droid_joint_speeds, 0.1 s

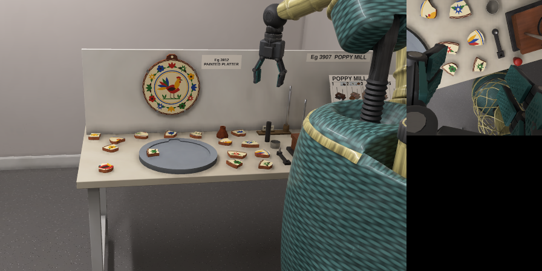R joints 161 20 9 100 -24 -64 72, 704 -304 301, 0 1 -100, -85 -52 -1, 76. Torso joints 487. Base. Camera -505 822 711, 76 -53 -36, -56 -83 4

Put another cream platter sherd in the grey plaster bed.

[0.30, 0.13, -0.44, 0.20, -0.05, 0.07, 0.08, 0.33, -0.001, 0.000, 0.000, 0.00]
